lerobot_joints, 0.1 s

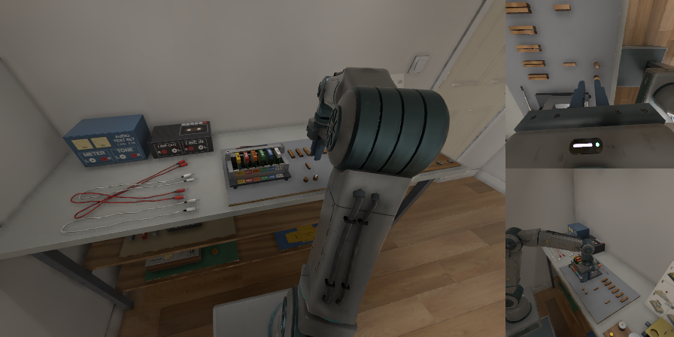R joints 23 12 -2 93 0 75 60, 485 -189 118, 0 0 -100, -100 -10 0, 17. Torso joints 332. Base. Camera 7 134 503, 75 -14 -65, -19 -98 0
{"j1.pos": 22.6, "j2.pos": 12.1, "j3.pos": -1.6, "j4.pos": 93.0, "j5.pos": 0.3, "j6.pos": 74.7, "j7.pos": 60.2, "grip.pos": 16, "t1.pos": 332.1, "forward.pos": 0.0, "left.pos": 0.0, "turn_left.pos": 0.0}

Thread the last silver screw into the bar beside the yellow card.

{"j1.pos": 26.6, "j2.pos": 12.0, "j3.pos": 0.7, "j4.pos": 98.8, "j5.pos": -0.1, "j6.pos": 69.1, "j7.pos": 29.6, "grip.pos": 16, "t1.pos": 332.1, "forward.pos": 0.0, "left.pos": 0.0, "turn_left.pos": 0.0}
